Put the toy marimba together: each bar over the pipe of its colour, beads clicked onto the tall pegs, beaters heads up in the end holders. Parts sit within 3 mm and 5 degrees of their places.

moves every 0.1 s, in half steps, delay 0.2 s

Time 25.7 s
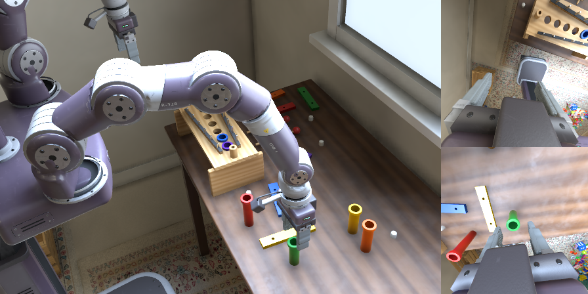C540 R520731431500600500538500408056e487615428 L414671564500600500548500412094e387562528

R504526501
R504516499
R502512499
hold
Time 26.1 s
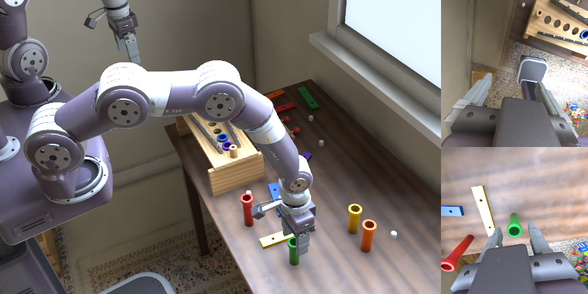C540 R520736431500600500538500408056e488619428 L414671564500600500548500412094e387562528

hold
hold
R504504501500500500460
R504504501500500500460
R504504499499500502460
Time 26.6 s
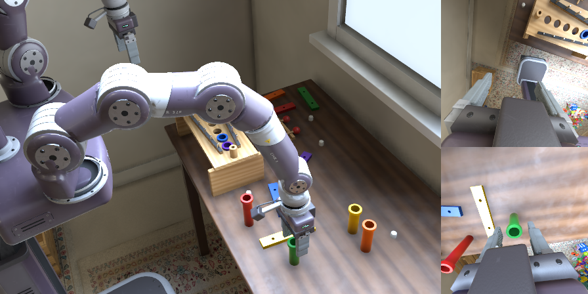C540 R520736431500600500538500408045e488619428 L414671564500600500548500412094e387562528

R502504499499500502490
R502494499500498500490
R504474501500496500490
R499452510500488500500
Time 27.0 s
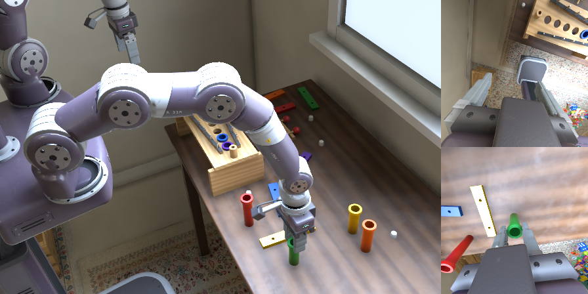C540 R520735431500600499539500408033e488619428 L414671564500600500548500412094e387562528

R491434526500476500500
R481428547499468502500
R472430565499464502500e467416543 Le490498497
R466436578501462502500
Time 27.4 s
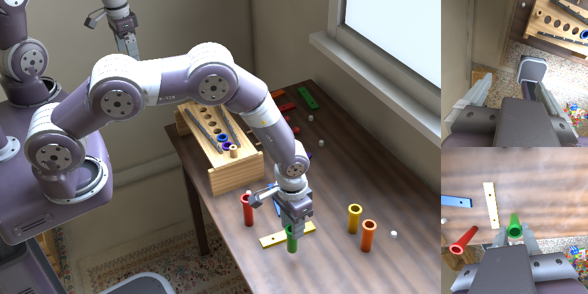C540 R518722436501600499552499415033e484606431 L414671564500600500548500412094e387562528

R465442584501460502500
R462450587501460502500
R460454591501462502500
R459458595501462502500
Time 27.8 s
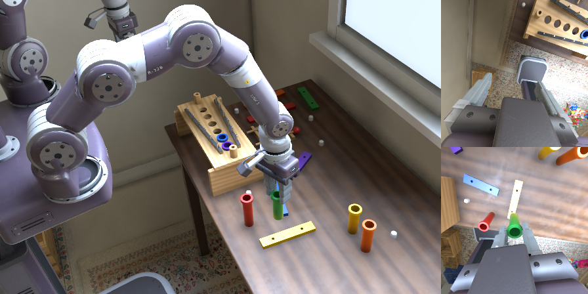C540 R510709453500600499574499432033e477594442 L414671564500600500548500412094e387562528

R458462594499460502500
R457466596499460502500
R456468598501460502500
R458472598502462501500
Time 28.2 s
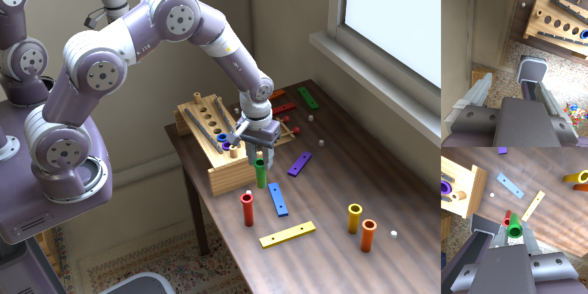C540 R501700473500600498589499455033e468588453 L414671564500600500548500412094e387562528

R458474600502460501500
R456478600501460502500
R455482602501460502500
R455486602501462502500
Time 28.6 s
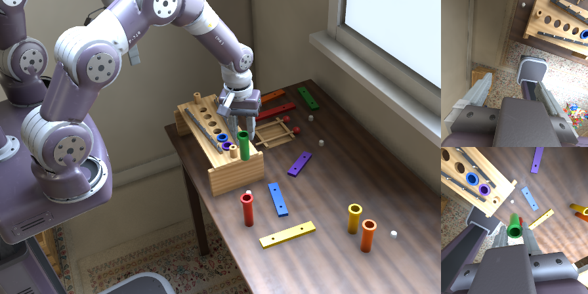C540 R492694493500600499598499482033e459586463 L414671564500600500548500412094e387562528

R455490602502462501500
R455498604502460501500
R455506602501460502500
R459518595501464502500
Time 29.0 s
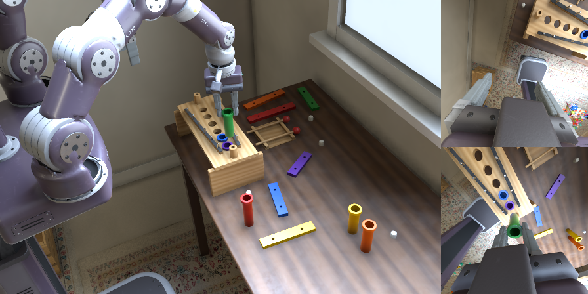C540 R482691514500600499599500510033e452589473 L414671564500600500548500412094e387562528

R466534580502468501500
R476542558502472501500
R487542534502480501500
R496538513502488501500
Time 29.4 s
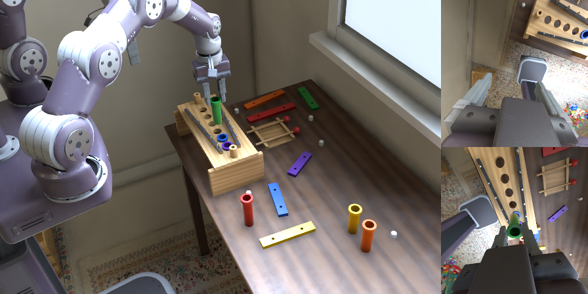C540 R475696531500600499594501533033e449599482 L414671564500600500548500412094e387562528

R501530502
R504520501
R504514501
R504510501
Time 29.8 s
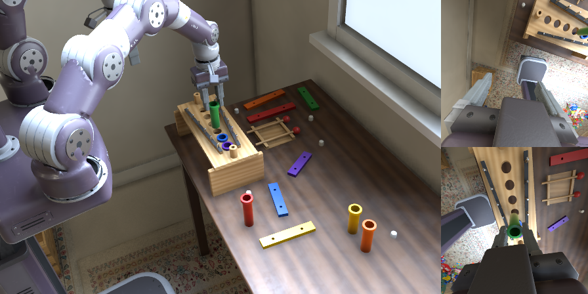C540 R474702533500600500592501538033e449603484 L414671564500600500548500412094e387562528

R502508499
hold
hold
hold
